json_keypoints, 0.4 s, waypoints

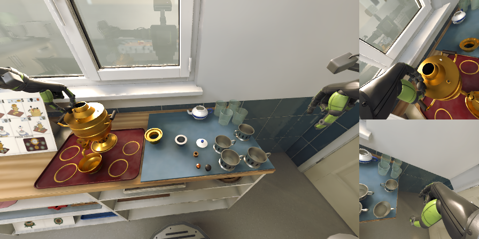R 341 -441 303, -1 -1 -100, 88 -48 0, 38, tips 15 10 124, 15 84 125, 6 43 74, -10 40 66, -22 39 60. L 551 409 245, 0 0 -100, -88 48 0, 18, tips 16 -31 124, 24 -63 125, 6 -64 125, -10 -43 55, -22 -42 50. Base. Head -6 42. Camera 104 -8 545, 74 -7 -67, -10 -100 0
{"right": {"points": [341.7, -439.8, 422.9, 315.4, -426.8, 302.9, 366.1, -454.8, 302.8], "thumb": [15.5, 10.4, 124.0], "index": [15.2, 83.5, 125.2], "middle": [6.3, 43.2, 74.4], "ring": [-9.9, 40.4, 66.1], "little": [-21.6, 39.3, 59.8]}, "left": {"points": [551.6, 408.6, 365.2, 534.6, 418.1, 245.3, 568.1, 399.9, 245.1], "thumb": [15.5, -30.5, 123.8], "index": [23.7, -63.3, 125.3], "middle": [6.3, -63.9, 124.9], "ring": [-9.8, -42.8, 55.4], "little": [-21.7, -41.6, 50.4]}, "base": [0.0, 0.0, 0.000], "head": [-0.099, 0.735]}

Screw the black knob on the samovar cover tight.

{"right": {"points": [341.6, -439.8, 422.9, 315.2, -426.7, 303.0, 366.1, -454.8, 302.8], "thumb": [15.4, 10.5, 124.0], "index": [15.4, 83.2, 125.2], "middle": [6.4, 43.2, 74.6], "ring": [-9.9, 40.5, 65.6], "little": [-21.4, 39.3, 59.9]}, "left": {"points": [551.6, 408.7, 365.1, 532.6, 417.8, 245.2, 569.7, 400.5, 245.1], "thumb": [15.5, -28.2, 123.9], "index": [23.5, -66.0, 125.1], "middle": [6.4, -66.3, 125.3], "ring": [-10.0, -42.5, 56.0], "little": [-21.1, -41.0, 51.0]}, "base": [0.0, 0.1, 0.000]}
